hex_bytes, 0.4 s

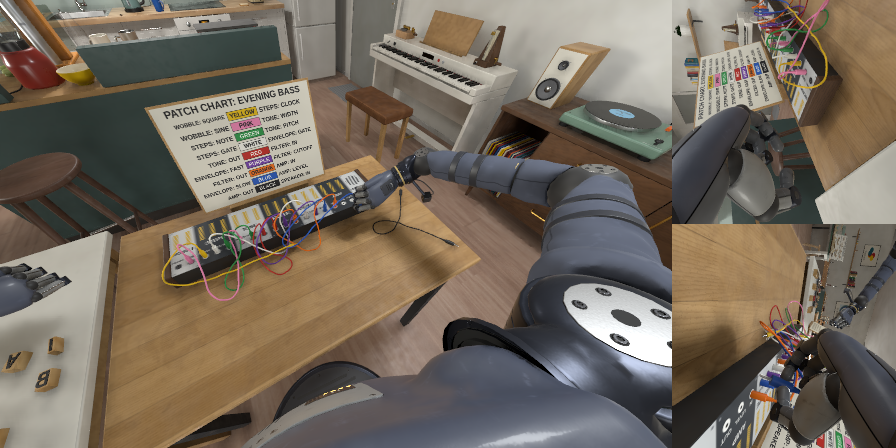R 59 493 487, -68 61 40, -51 -1 -86, 0, tips 18 35 106, 19 56 108, 7 45 63, -10 43 56, -22 42 50. L -579 429 181, -38 71 60, -84 1 -54, 11, tips 17 -28 106, 17 -65 108, 6 -44 74, -10 -40 66, -22 -40 60. Base. Camera 605, 0 78 63, 100 0 0

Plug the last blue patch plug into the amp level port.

72271AA878C74FF85BFFF80D8367D980E7D97E180080080080080080080980080E800800800800800800E19800800800800800800800800800800800800800800800800800800
